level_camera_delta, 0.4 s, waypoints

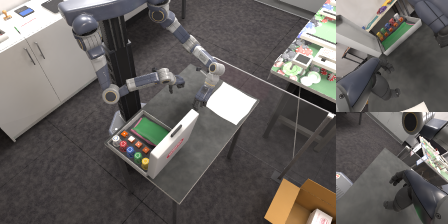R 22 1195 1080, -1 100 1, 66 0 75, 54, tips 15 12 125, 24 81 126, 6 81 126, -10 41 66, -22 39 59. L 165 1194 950, 3 100 -3, 67 0 74, 54, tips 15 -12 124, 24 -81 125, 6 -82 125, -10 -40 66, -21 -39 60. Base. Camera 1284, -2 80 60, 100 2 0

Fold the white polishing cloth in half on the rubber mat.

R622524569501503498504t500497500i500503500m500503500r500500500l500500500 L620524566503502503504t501503500i500498500m500498500r500500500l500499499 B500500500
